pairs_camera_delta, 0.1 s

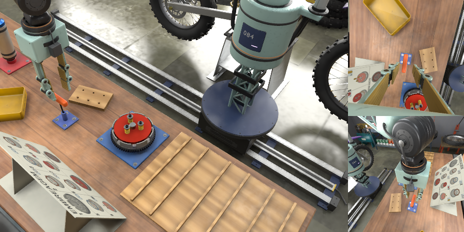R -390 -93 1104, -5 66 75, 60 -58 55, 50. Base. Camera 960, 6 -66 -75

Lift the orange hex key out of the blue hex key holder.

position x=-4 y=+1 z=+2 rotation rx=+0.1 ry=-0.9 rz=+0.1 | base forward=+0 left=+0 turn_left=+0.0
